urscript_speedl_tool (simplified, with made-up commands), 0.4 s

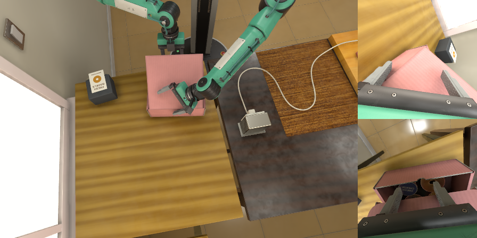R -66 760 550, 0 98 -20, 100 0 0, 70. L -86 779 335, -79 62 0, -50 -65 57, 110. Base. Camera 1782, -5 95 31, 100 5 0

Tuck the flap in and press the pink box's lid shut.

right: speedl(in_tool([0.048, -0.001, -0.058, 0.00, 0.09, -0.01]), a=5)
right: rq_move(93)
left: speedl(in_tool([0.000, 0.000, 0.000, 0.00, 0.00, 0.00]), a=5)
left: rq_move(0)
set_base([0.000, 0.000, 0.000])
